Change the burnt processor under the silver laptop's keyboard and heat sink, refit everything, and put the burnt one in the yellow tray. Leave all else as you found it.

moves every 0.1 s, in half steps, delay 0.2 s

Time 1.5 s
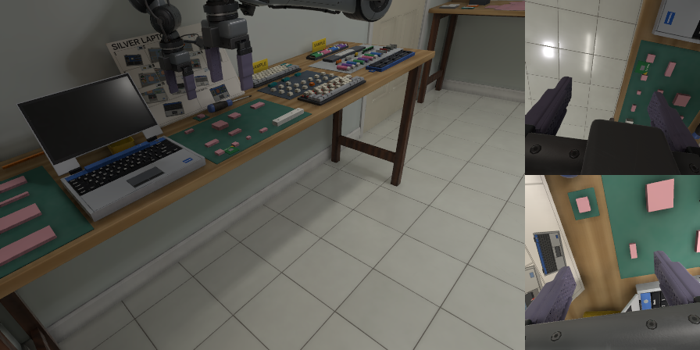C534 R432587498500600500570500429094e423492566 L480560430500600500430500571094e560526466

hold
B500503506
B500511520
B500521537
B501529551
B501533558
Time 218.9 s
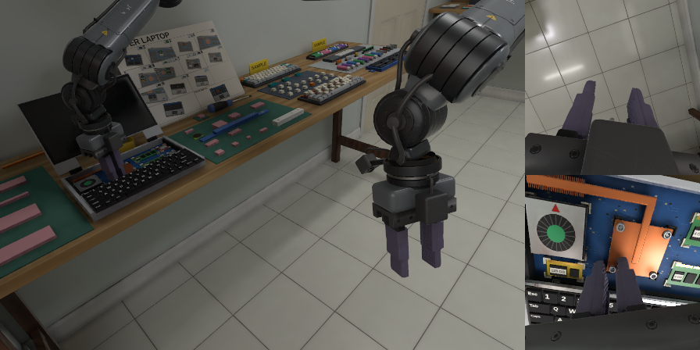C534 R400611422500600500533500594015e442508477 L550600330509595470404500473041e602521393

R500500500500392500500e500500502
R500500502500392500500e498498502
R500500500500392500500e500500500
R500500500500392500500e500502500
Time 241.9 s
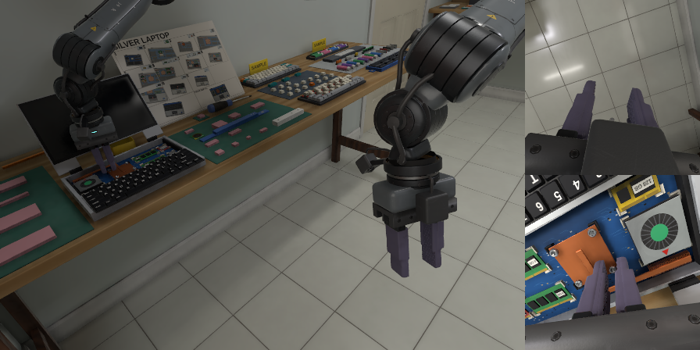C534 R392610431500600500418500443013e436507483 L550600330509595470404500473041e602521393

R502506500500476500500
hold
hold
R500500500500502498487
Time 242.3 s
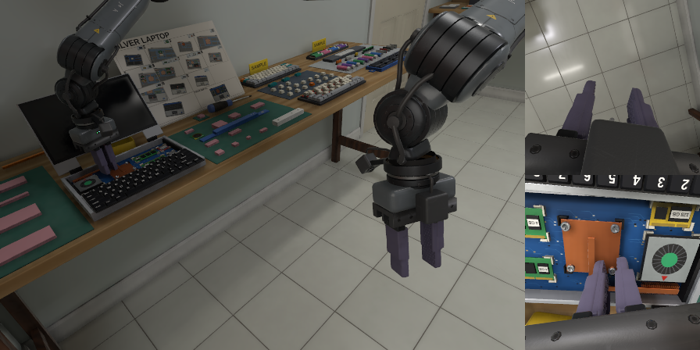C534 R392611431500600500448500414013e436506483 L550600330509595470404500473041e602521393

hold
R500500500500500500500
hold
hold
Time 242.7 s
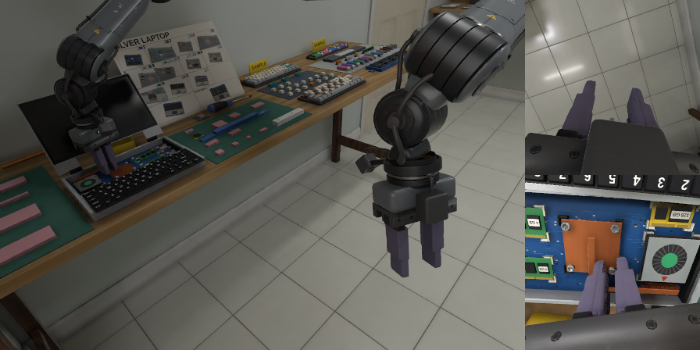C534 R392611431501600500448500415013e436506482 L550600330509595470404500473041e602521393

hold
hold
hold
R498500500500544500500
R498500500500590500500
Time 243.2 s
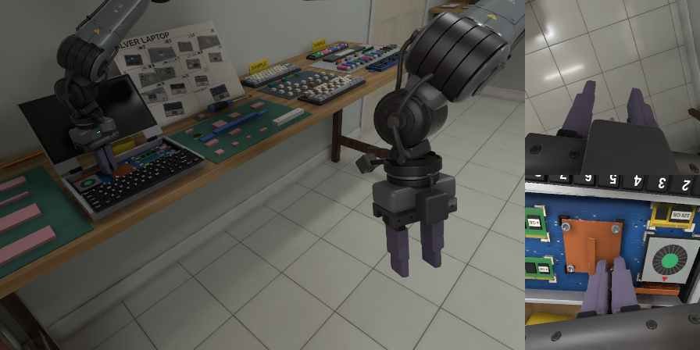C534 R392611431500600500448500415008e436506483 L550600330509595470404500473041e602521393

R500500500500604500500
R500500500500604500500
R500500500500606500500e522528485
R500500500500604500500
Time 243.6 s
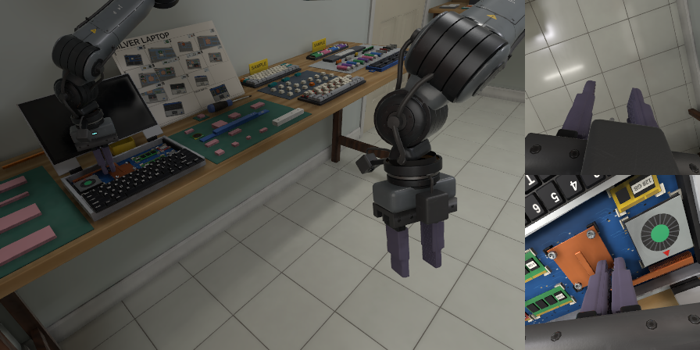C534 R391611431500600500407500463008e437509482 L550600330509595470404500473041e602521393

R502500500500604500500e520518484
R502500500500604500500e511508489
R502500500500604498500e504502497
R502500500500604498500e498498500
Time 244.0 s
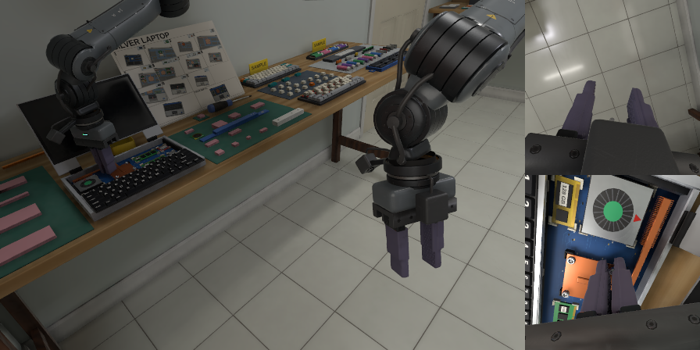C534 R391611431500600500409500542008e442515479 L550600330509595470404500473041e602520393

R504500501500604500500e498500500
R504500501500604500500e500500498
R504500501500604498500e498498498
R504500499500604498500e500498498
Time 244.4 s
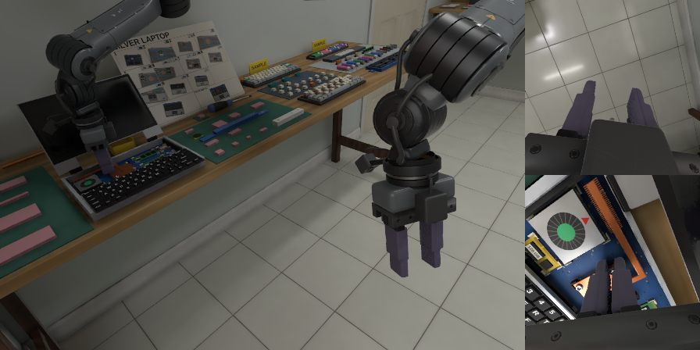C534 R391611431499600500468500595008e443515478 L550600330509595470404500473041e602521393

R504500499500604498500e500498498
R504500499500604498500e500498500
R504498499500606500500e500500500
R504498497500606500500e500500500
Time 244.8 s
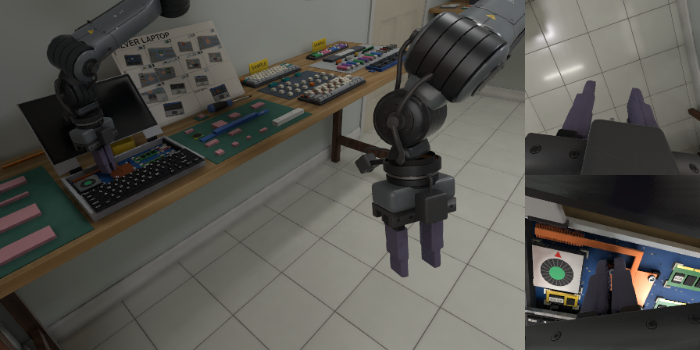C534 R391611431500600500546500589008e443515478 L550600330509595470404500473041e602520393

R502498496500604498500e500498500
R502498496498604500500e498498502
R502498496498606500500e500500500
R502498496498604500500e500500498
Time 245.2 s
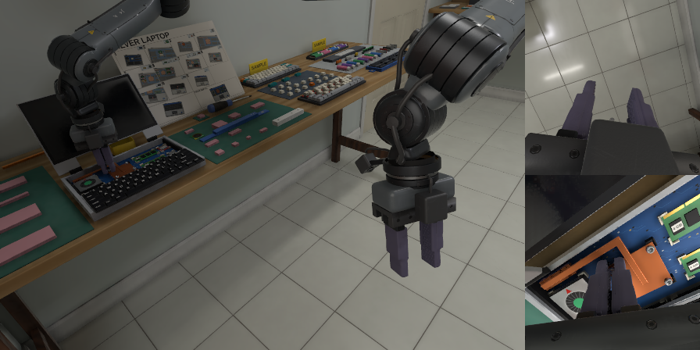C534 R391611431500600501596500528008e443515478 L550600330509595470404500473041e602521393

R501498496500604500500e500498500
R501498496500606498500e498496498
R501498496498606500500e500500500
R501498496498598500510e500500500
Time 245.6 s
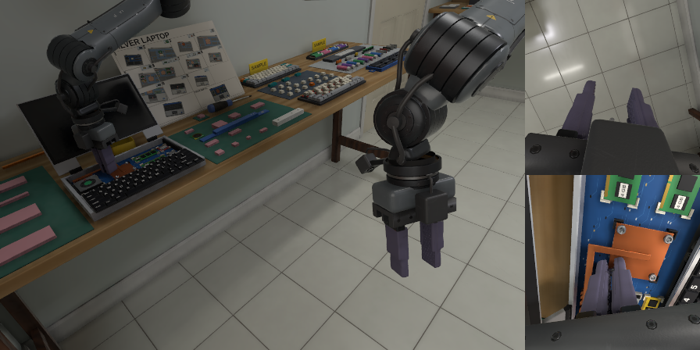C534 R391611431500600501586500450008e443515478 L550600330509595470404500473041e602521393

R501498496500560500505
R500498498500520500500
hold
hold
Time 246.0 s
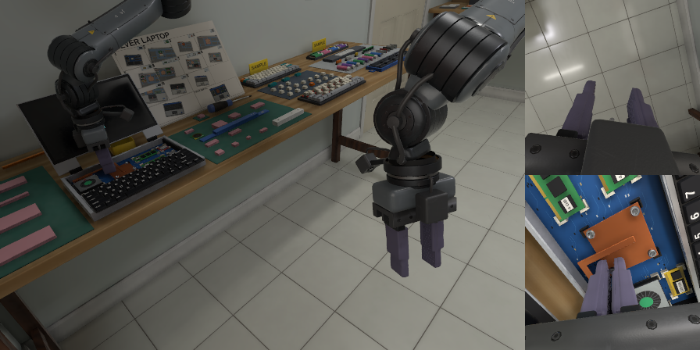C534 R392611431500600501545501411008e444515478 L550600330509595470404500473041e602520393

R498500500
R498500500500498500500e493496505
R500496500500484500500e487490510
R498494500500464500500e489490507
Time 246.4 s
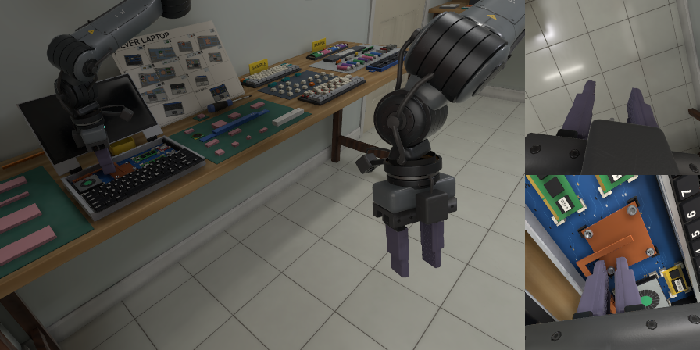C534 R392611431500600500545500411013e444515478 L550600330509595470404500473041e602520393

R500496500500432500500e496496501
R502498500500406500500e502502500
R500500502500396500500e500502500
R500500502500392500500e500500502
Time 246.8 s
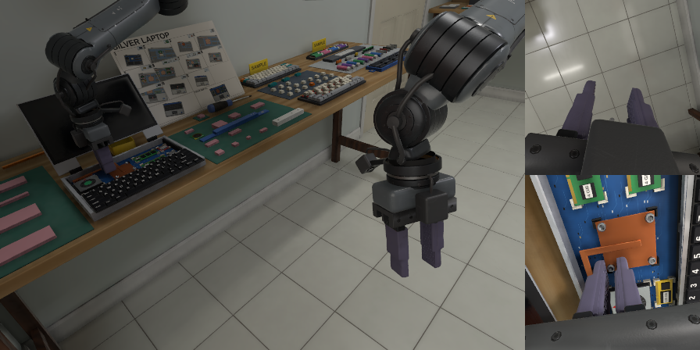C534 R392610430500600500576500435013e442513479 L550600330509595470404500473041e602520393

R500500500500392500500e496498503
R500500500500392500500
R500500500500392500500
R498498500500392500500
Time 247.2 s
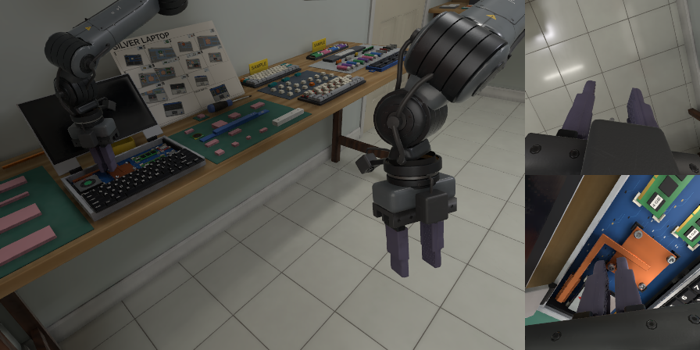C534 R392610430500600500599500512013e441513479 L550600330509595470404500473041e602520393

R500500500500394500500
R500500500500394500500
R500502502500394500500e494488503
R500500500500392500500e500496502
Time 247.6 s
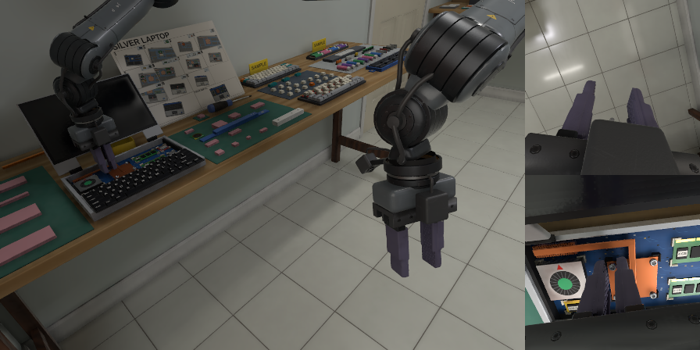C534 R392610431500600500558500581013e437509482 L550600330509595470404500473041e602521393

R500500500500392500500e500500500
R500500500500394500500e500500500
R500500500500394500500e500498502
R500500500500392500500e500500500
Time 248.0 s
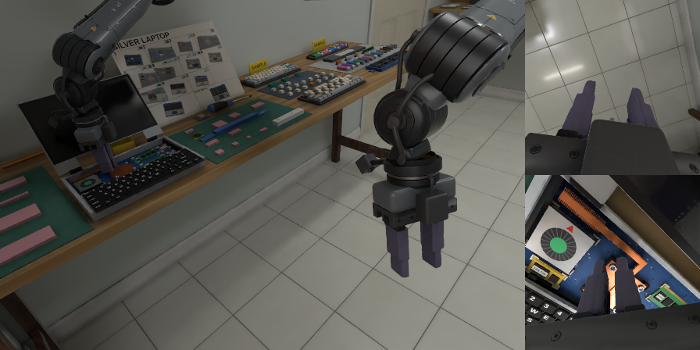C534 R392610431500600500480500598013e437507483 L550600330509595470404500473041e602520393

R498500500500392500500e500502500
R500500500500394500500e498500500
R500500500500394500500e498498500
R498500500500392500500e500498500
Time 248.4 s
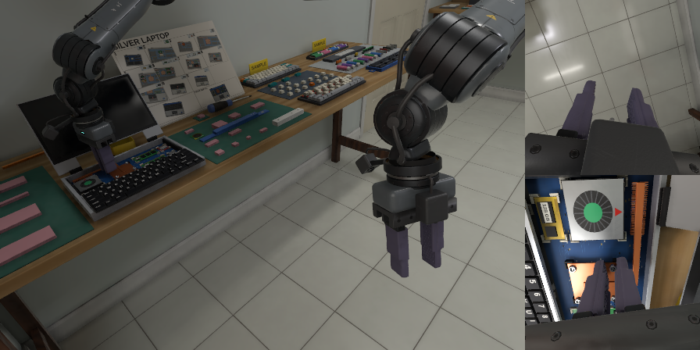C534 R391610431500600500414500551013e437507482 L550600330509595470404500473041e602521393

R500500498500392500500e502502500
R502500498500394498500e502502498
R500500500500392498500e502498500
R500500500500396500500
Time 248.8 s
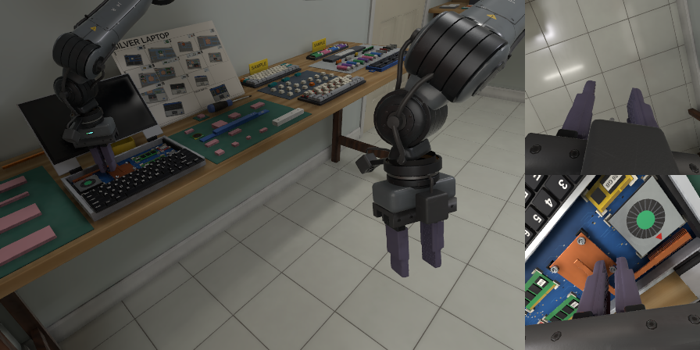C534 R392610430500600500404500472013e436507483 L550600330509595470404500473041e602520393

R500502500500422500500
R500506502500452500500
R500506500500476500500
hold
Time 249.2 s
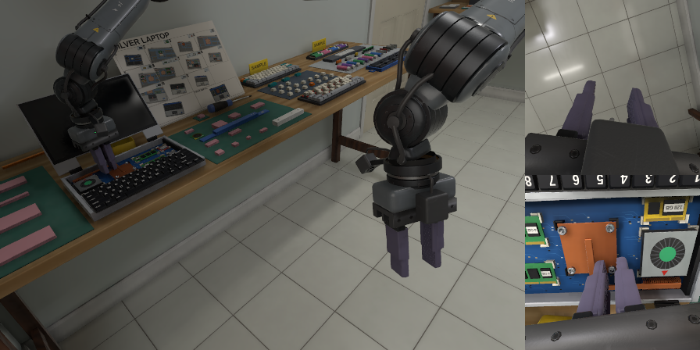C534 R391611431500600500443500418013e436505482 L550600330509595470404500473041e602520393

hold
R500500500500502500487
hold
hold
hold
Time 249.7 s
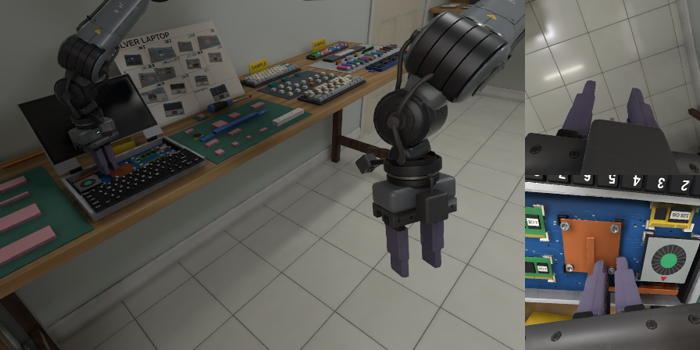C534 R391611430500600500448500414013e436505482 L550600330509595470404500473041e602521393

hold
hold
R500500500498544500500
R500500498498590500500e506526499
R500500498500604500500
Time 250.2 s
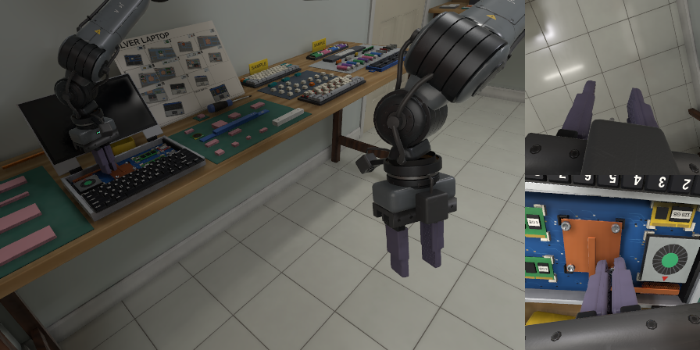C534 R391611431500600500444500417008e436505482 L550600330509595470404500473041e602521393

R500500498500604500500
R500500500500604500500
R500500500500604500500
R502500500500604500500
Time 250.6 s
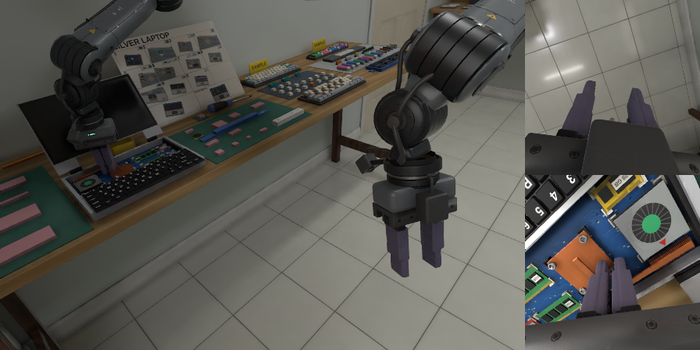C534 R391611431500600500402500482008e439511481 L550600330509595470404500473041e602520393

R502500500500606500500e509508493
R502500500500606500500e500500500
R502500500500604500500e500500498
R502500500500604500500e500500500
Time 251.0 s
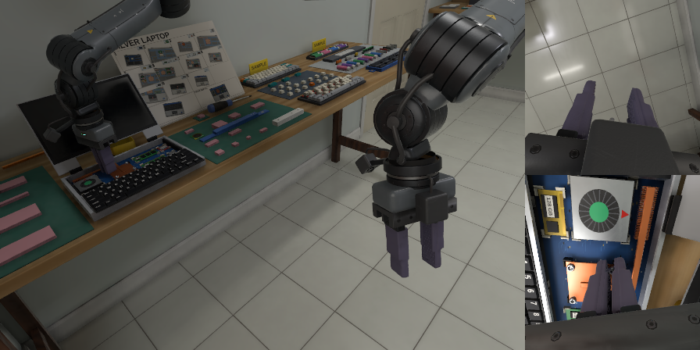C534 R391611431500600500420500559008e443515478 L550600330509595470404500473041e602521393

R502500498500604498500e498498500
R502498498500604498500e500498500
R502498498500604500500e500498500
R502498498500604500500e500498500
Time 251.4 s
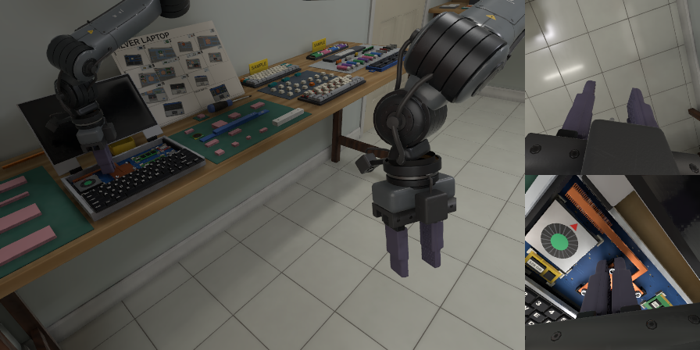C534 R391611431500600500487500599008e443515478 L550600330509595470404500473041e602521393

R502498498500606500500e500498500
R502498498500606500500e500498500
R502498498500604500500e502500500
R502498498500604500500e500500500
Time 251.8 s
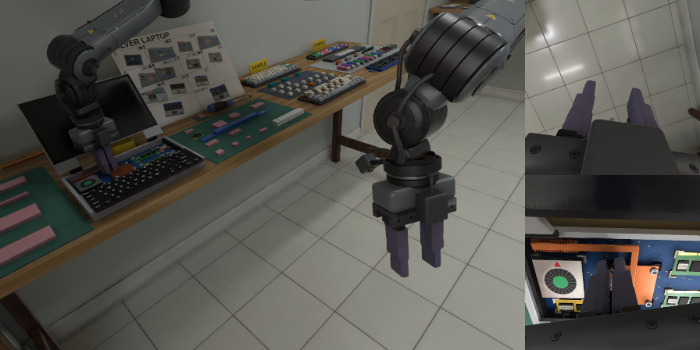C534 R391611431500600500563500578008e443515478 L550600330509595470404500473041e602520393

R502498498498606500500e498500500
R502498496498606498500e500498500
R502498496498604498500e498498500
R500498498500604500500e500498500
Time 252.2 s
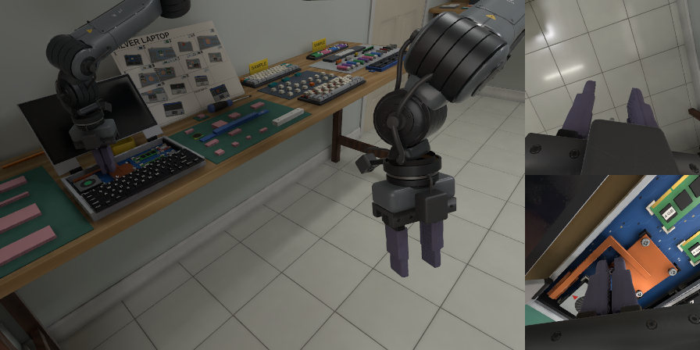C534 R391611431499600500600501508008e443515478 L550600330509595470404500473041e602521393

R500498498500606500500e500498500
R500498498500606500500e500498500
R500498498498598500510e500502500
R500498498498560500505e500502500
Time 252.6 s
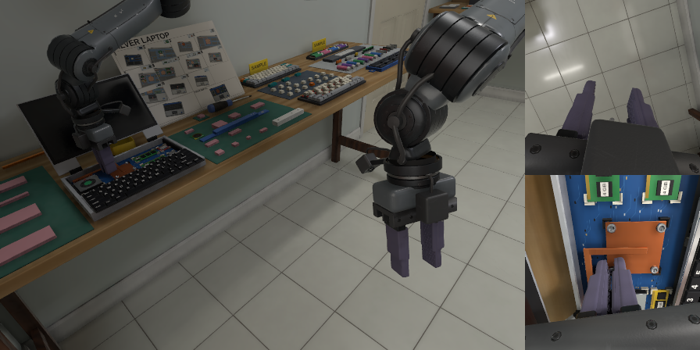C534 R391611431500600500574501433008e443515478 L550600330509595470404500473041e602520393

R500498498500520498500
Re498496500
R500500500500500500500
hold
